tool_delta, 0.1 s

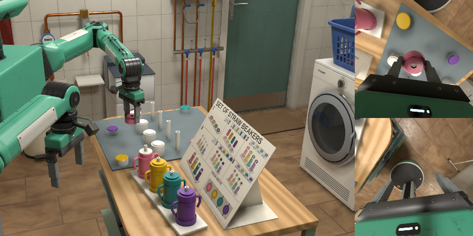R -277 604 989, 0 100 -1, -30 -1 -95, 110. L -167 713 1575, 0 100 0, -64 0 76, 56. Base. Camera 873, 1 41 91, 100 -2 0

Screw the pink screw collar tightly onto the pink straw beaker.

R500500500500500500500 L520448488501501469490
